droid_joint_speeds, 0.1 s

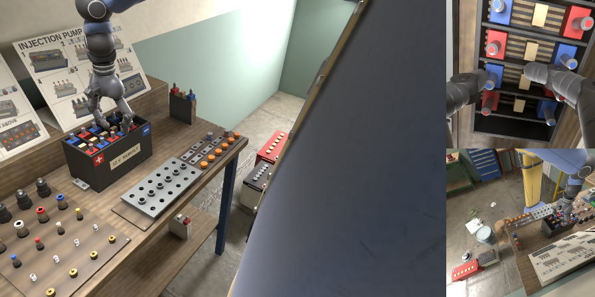R joints 97 44 -122 96 -62 2 140, 772 -343 991, 0 0 -100, 100 2 0, 64, tips 0 -49 176, 15 13 172, -15 61 178. Torso joints 913. Base. Camera 133 282 1565, 29 -74 -61, -90 -43 9

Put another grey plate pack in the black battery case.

[0.04, 0.00, 0.02, 0.02, -0.04, 0.02, 0.02, 0.68, 0.000, 0.000, 0.000, 0.000, 0.000, 0.000, 0.000, 0.000, 0.000, -0.001, 0.000, 0.000, 0.00]
